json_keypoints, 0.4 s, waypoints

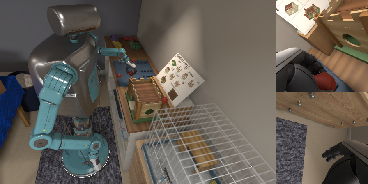R 156 -361 732, -53 -18 -83, 74 -57 -35, 96, tips 15 -12 123, 21 106 124, 4 106 125. L 352 472 966, 0 1 -100, -100 0 0, 35, tips 15 -23 124, 21 -72 125, 4 -75 125. Base. Camera 320 -733 1774, 9 75 -65, 99 1 15
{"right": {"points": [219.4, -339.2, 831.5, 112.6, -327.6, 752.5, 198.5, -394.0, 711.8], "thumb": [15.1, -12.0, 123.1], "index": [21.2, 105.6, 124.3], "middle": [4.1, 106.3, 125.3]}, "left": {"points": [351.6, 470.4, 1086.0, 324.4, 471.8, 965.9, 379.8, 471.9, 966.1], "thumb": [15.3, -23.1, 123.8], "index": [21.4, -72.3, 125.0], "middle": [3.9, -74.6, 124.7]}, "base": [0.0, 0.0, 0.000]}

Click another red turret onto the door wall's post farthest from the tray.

{"right": {"points": [219.4, -339.2, 831.4, 112.6, -327.6, 752.5, 198.5, -394.0, 711.7], "thumb": [15.0, -12.0, 123.1], "middle": [4.0, 106.3, 125.3]}, "left": {"points": [367.7, 392.0, 1167.5, 348.3, 397.0, 1047.4, 387.8, 387.6, 1047.5], "thumb": [18.3, -45.0, 117.8], "index": [20.2, -58.7, 121.4], "middle": [3.9, -68.5, 123.7]}, "base": [0.1, 0.0, 0.000]}
